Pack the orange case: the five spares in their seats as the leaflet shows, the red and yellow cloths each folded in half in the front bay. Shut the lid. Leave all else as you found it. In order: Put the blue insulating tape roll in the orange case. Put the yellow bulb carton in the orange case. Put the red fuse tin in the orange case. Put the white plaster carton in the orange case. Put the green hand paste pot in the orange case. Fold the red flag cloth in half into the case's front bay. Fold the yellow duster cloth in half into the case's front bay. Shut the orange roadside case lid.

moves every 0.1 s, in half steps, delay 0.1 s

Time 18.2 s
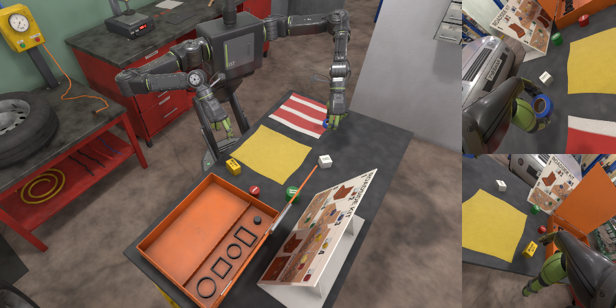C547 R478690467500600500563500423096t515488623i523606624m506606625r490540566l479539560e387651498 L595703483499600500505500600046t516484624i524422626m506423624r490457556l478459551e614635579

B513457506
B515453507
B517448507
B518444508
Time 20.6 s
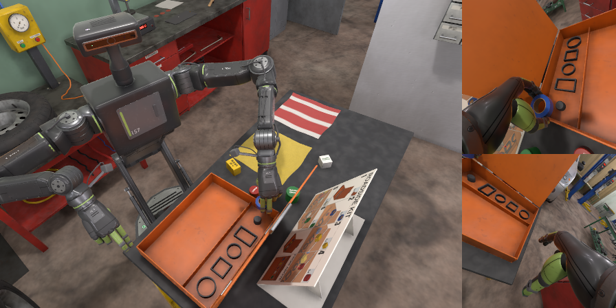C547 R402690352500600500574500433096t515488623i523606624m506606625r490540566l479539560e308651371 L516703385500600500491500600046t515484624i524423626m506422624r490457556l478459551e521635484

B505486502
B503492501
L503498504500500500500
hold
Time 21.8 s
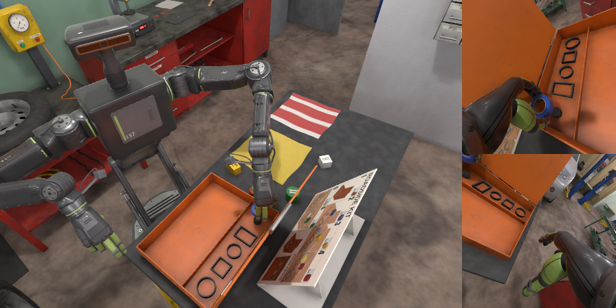C547 R400690348500600500574500433096t515488623i523606624m506606625r490540566l479539560e304651364 L512709382500600500491501600046t515484624i524423626m506422624r490457556l478459551e517637478

L495528505
L496512503498500500500
L498502502498500500500
hold
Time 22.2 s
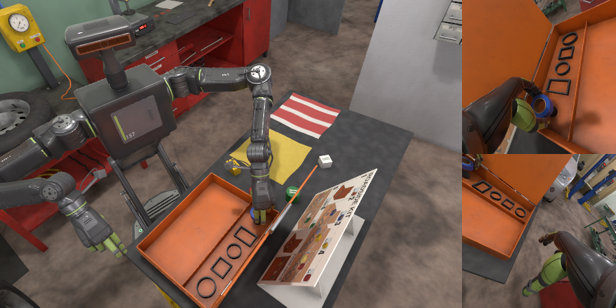C547 R400690348500600500574500433096t515488623i523606624m506606625r490540566l479539560e304651364 L511715382501600498491502600046t515484624i524423626m506422624r490457556l478459551e518640478

hold
L501506504
L501516504
L501526504e499506492
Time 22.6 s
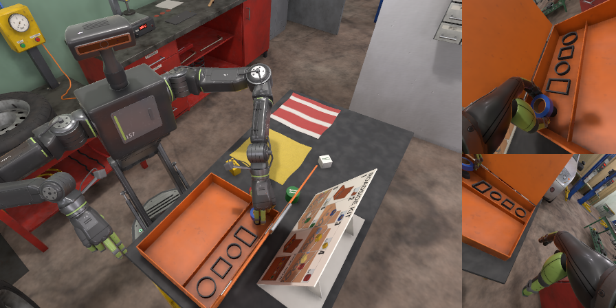C547 R400690348500600500574500433096t515488623i523606624m506606625r490540566l479539560e304651364 L512716383501600498491502600046t515484624i524423626m506422624r490457556l478459551e518640478

L501532504
L500530502
L500524502
L498520502
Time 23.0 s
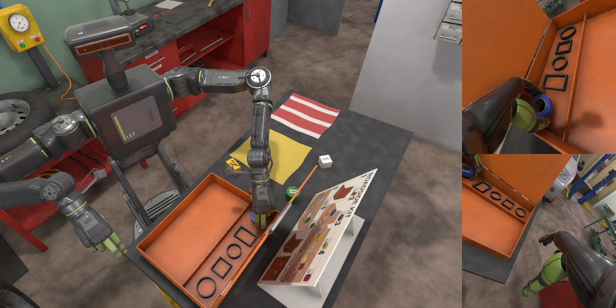C547 R400690348500600500574500433096t515488623i523606624m506606625r490540566l479539560e304651364 L512722383501600498491502600046t515484624i524423626m506422624r490457556l478459551e518643477

L499518504
L500520502
L500518502
L500512502
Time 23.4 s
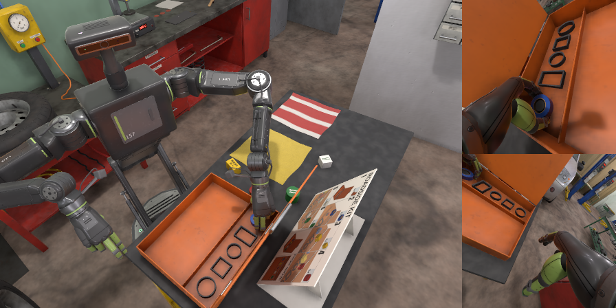C547 R400690348500600500574500433096t515488623i523606624m506606625r490540566l479539560e304651364 L512727383501600498491502600046t515484624i524423626m506422624r490457556l478459551e517645476

L500512502
hold
hold
L501512504t504472493i499518496m500508498
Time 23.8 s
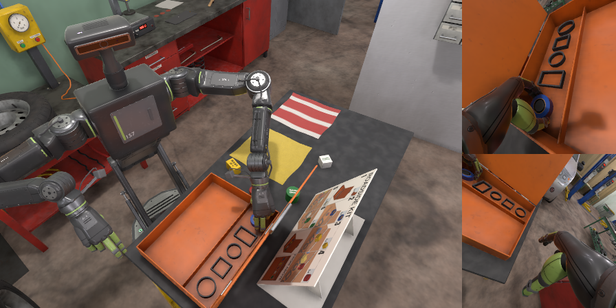C547 R399690348500600500574500433096t515488623i523606624m506606625r490540566l479539560e304651364 L512727383501600498491502600046t515484624i524423626m506423624r490457556l478459551e517646475

Lt501490499i500506499m500503500
Lt500501500i500499500m500499500
L501512504t500503500i499497500m500497500
Lt500505500i499495500m500495500
Lt500509500i499491500m500491500r500501504l500500503
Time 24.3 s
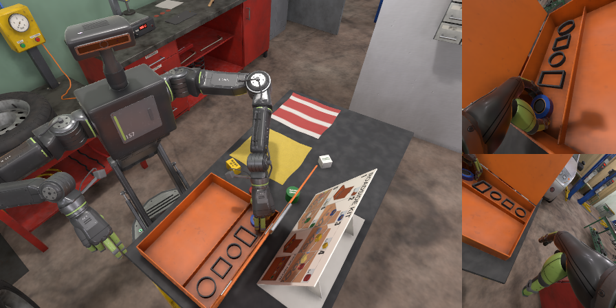C547 R399690348500600500574500433096t515488623i523606624m506606625r490540566l479539560e304651364 L512727382501600498491502600050t515486624i524421626m506421625r490457556l478459551e517646475

Li500495500m500496501l500501503
Lt501509501r500502507l501502506
Lr500500504l500501503
L499502508i500501500r500500504l500500503
